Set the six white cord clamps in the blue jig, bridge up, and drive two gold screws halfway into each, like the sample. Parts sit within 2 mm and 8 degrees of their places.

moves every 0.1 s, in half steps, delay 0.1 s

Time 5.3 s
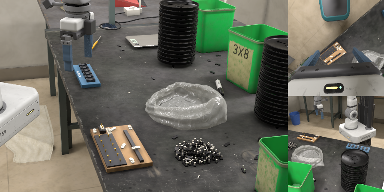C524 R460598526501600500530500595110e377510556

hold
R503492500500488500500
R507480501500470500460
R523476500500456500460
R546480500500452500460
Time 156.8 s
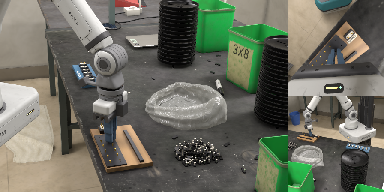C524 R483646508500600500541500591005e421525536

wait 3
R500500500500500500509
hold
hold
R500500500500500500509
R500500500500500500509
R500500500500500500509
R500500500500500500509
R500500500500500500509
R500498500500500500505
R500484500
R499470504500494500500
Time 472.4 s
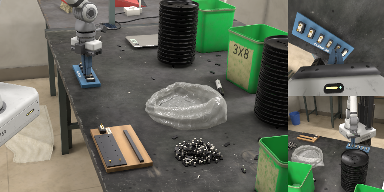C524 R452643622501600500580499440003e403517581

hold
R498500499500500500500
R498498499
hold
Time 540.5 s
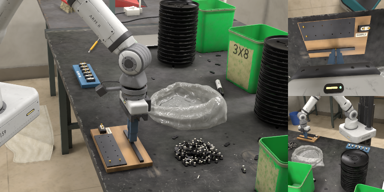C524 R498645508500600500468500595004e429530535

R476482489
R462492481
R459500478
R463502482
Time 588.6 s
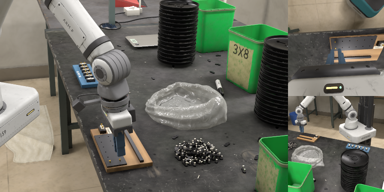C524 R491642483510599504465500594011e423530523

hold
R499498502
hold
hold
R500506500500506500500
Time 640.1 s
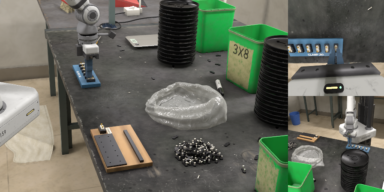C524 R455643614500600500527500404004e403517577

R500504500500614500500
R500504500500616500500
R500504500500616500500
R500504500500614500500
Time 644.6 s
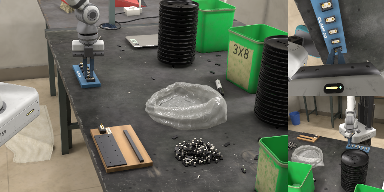C524 R455643614501600500593499537010e402517577

R500500500500378503500
R500500500499378502500
R500500500500380500500
R500500500500380500500
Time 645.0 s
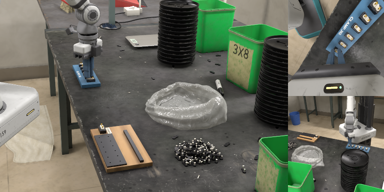C524 R455643614500600500530500595010e403517577

R500500500500380500500
R500500500500380500500
R500498500502378501500
R500498500502378501500
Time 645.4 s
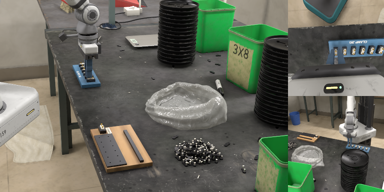C524 R455643614500600500446500584010e403517577

R500500500500380500500
R500500500500380500500
R500500500500380500500
R500500500500380500500
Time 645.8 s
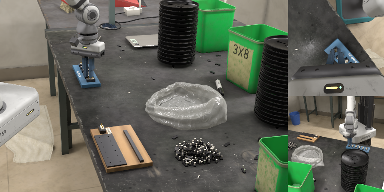C524 R455643614500600500401500511010e403517577

R500500500500386500500
R500500500500428500500
R500500500500472500500
hold
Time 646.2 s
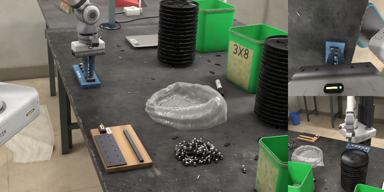C524 R455643614500600500414500449010e403517577

hold
R500500500500452500500
R500500500500404500500
R500500500500382500500
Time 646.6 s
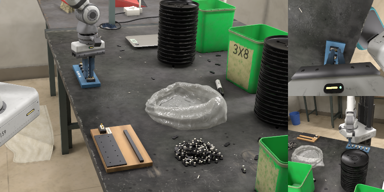C524 R455643614500600500429500430010e403517577

R500500500500380500500
R500500500500378500500
R500500500502386501500
R500500500502418501500
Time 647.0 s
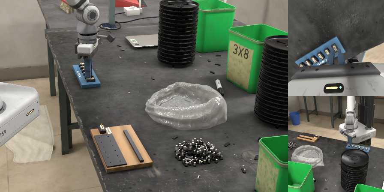C524 R455643614500600500508500400010e403517577

R501500498500454500500
R500500500500480500500
R498500499
hold
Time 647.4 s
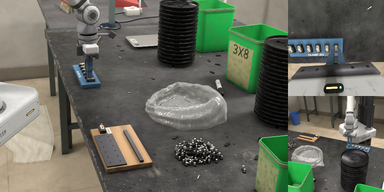C524 R455643614500600500539500408010e403517577

hold
R500500500500500500490
hold
hold
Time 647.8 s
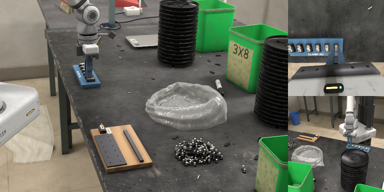C524 R455643614500600500539500408004e403517577

hold
hold
R500502500
R500504500500508500500
R500504500500546500500
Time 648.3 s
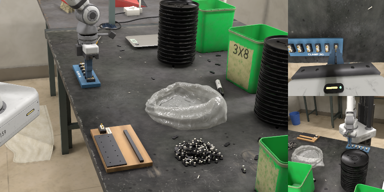C524 R455643614500600500537500407004e403517577

R500504500498588499500
R500504500498610499500
R500504500500614500500
R500504500500616500500
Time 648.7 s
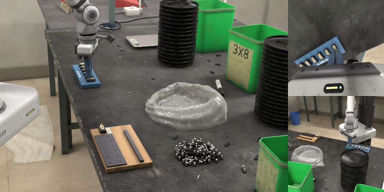C524 R455643614501600500467500406004e403517577

R500504500500616500500
R500504500500616500500
R500504500500616500500
R500504500499616502500
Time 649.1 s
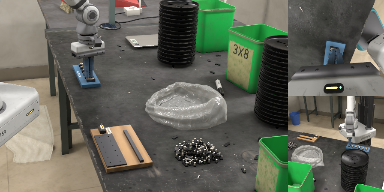C524 R455643614501600500408501462004e403517577

R500504500499614502500
R500504500500614500500
R500504500500616500500
R500504500500616500500
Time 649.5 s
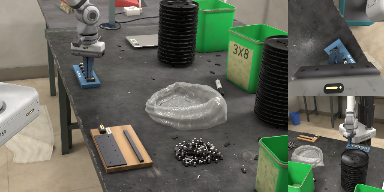C524 R455643614500600500409500542004e403517577

R500504500500616500500
R500504500500616500500
R500504500500616500500
R500504500500614500500
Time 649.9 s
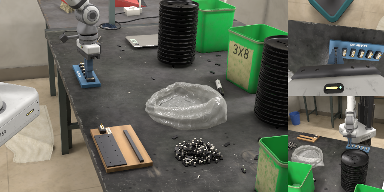C524 R455643614500600500471500596004e403517577

R500504500500614500500
R500504500500616500500
R500504500500616500500
R500504500500616500500
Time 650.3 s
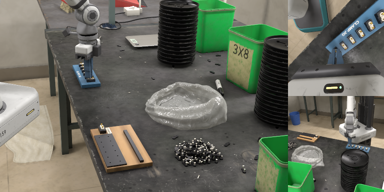C524 R455643614501600500551500586004e403517577

R500504500500616500500
R500504500500616500500
R500504500500616500500
R500504500500614500500
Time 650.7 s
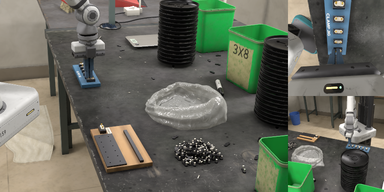C524 R455643614500600500598500520004e403517577

R500504500500614500500
R500504500500616500500
R500504500500608500500
R500504500500570500500
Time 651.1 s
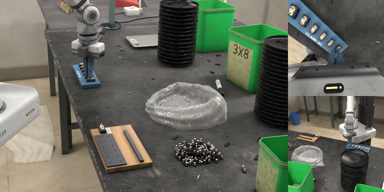C524 R455643614500600500582500443004e403517577

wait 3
R500500500
R500498500
R500496500
R500496500500502500510
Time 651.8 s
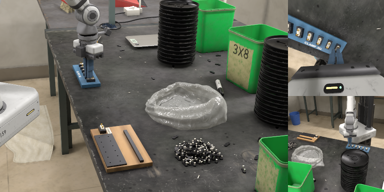C524 R455643614500600500575500434004e403517577

R500498500500502500506
R500500500
hold
hold
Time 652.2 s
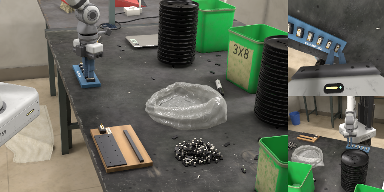C524 R455643614500600500574500433014e403517577

hold
R500500500500492500500
R500500503500450500500
R502500504500406500500
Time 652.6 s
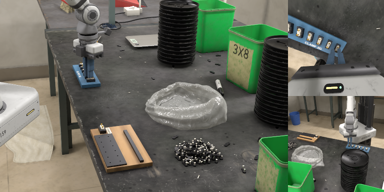C524 R455643614500600500578500438009e403517577

R499500504500382500500
R496500505500378500500
R494500505500378500500
R495500504500378500500
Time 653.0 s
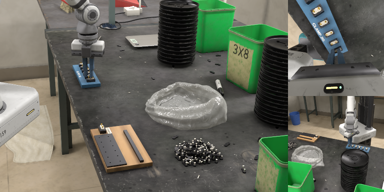C524 R454643615501600500599499517009e403517578

R494500501500378503500
R495500496500378503500
R495500494500378500500
R496498492500378500500
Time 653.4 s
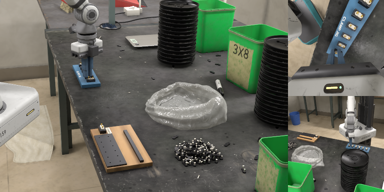C524 R453643615500600500549500587009e402517577

R498498493500378500500
R502500494502378501500
R503500492502378501500
R505502494500378500500
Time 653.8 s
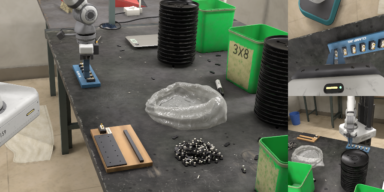C524 R453643614500600500463500593009e402516577

R505502494500378500500
R505502496500384500500
R504500498500416500500
R503500500500452500500
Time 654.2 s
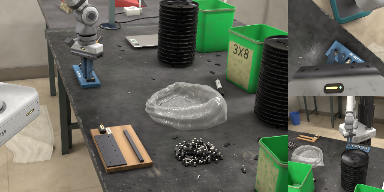C524 R454643612500600500406500534009e402516577

R501500498500480500500
hold
hold
hold
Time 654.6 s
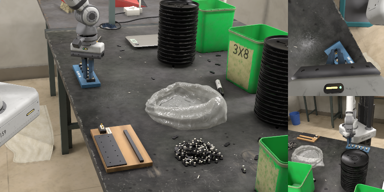C524 R454643612500600500402500520009e403516577

R499500502
R499500502500500500491
hold
hold
hold
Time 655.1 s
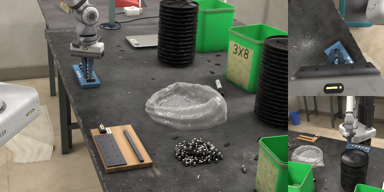C524 R454643612500600500402500520004e403516577

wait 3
R500502500
R500504500500508500500
R497504500500548500500
R496504502500590500500
